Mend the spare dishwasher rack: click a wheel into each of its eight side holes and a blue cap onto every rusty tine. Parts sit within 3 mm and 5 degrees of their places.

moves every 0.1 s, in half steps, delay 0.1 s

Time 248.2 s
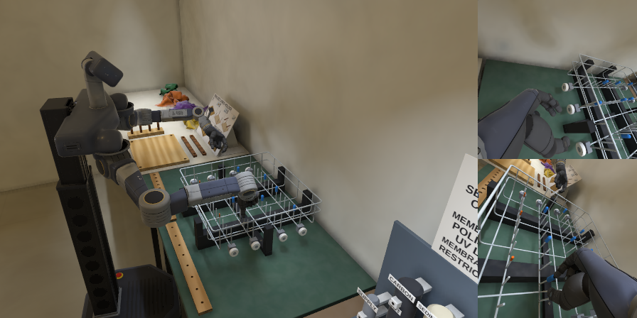C528 R505704521500600501511499599010t515529624i515565626m506543574r490540566l479539559e436655461 L474703657504547412414457474046t514484624i523423625m506422625r490460566l478461559e370672691

R451454529500494497500e489474488
R438454536500490497500e484476485
R426460544503486497500e485482487
R418466552503484497500
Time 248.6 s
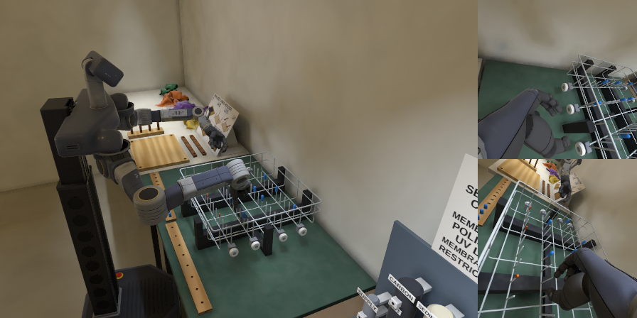C528 R496695527502600501505499600010t515529624i515565626m506543574r490540566l479539559e433649458 L474702656504547412414457474046t514484624i523423625m506422625r490460566l478461559e370672691

R406472560504482496500
R396476564504480496500e489492491
R390484567506478497500e496492496
R389490568506476497500e504498502
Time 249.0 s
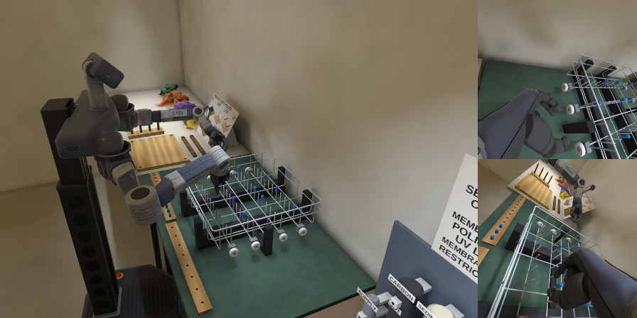C528 R473688543505600504489497599010t515529624i515565626m506543574r490540566l479539559e429646455 L474702656504547412414457474046t514484624i523423625m506422625r490460566l478461559e370672691

R390498570504476496500e515502508
R390504570506474495500e523502516
R389516568506474495500e533504524
R389526568506474495500e546504534
